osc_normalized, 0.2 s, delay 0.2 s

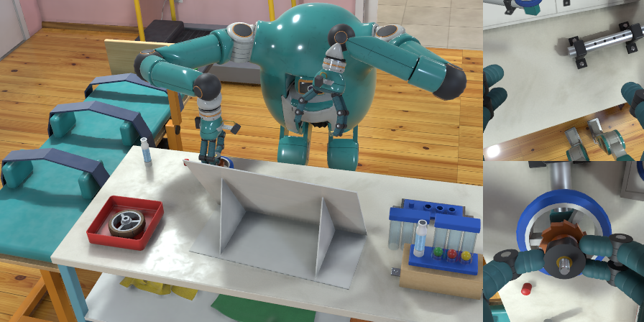R 502 -230 99, -1 -1 -100, 99 -12 -1, 27, tips 0 -23 130, 12 21 131, -12 22 131. L 456 55 203, 44 -21 -87, -42 -91 1, 108, tips 0 63 145, 12 -62 147, -12 -62 146. Base. Camera 1863 209 1128, -78 -21 -59, -20 98 -8

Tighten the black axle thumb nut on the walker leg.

[0.000, 0.000, 0.000, 0.000, 0.000, 0.000, 0.85, 0.000, 0.017, -0.006, 0.000, -0.015, -0.004, 0.000, -0.021, -0.006, 0.000, 0.000, 0.000, 0.000, 0.000, 0.000, -0.72, 0.000, 0.000, 0.000, 0.000, 0.000, 0.000, 0.000, 0.000, 0.000, 0.000, 0.000, 0.000]
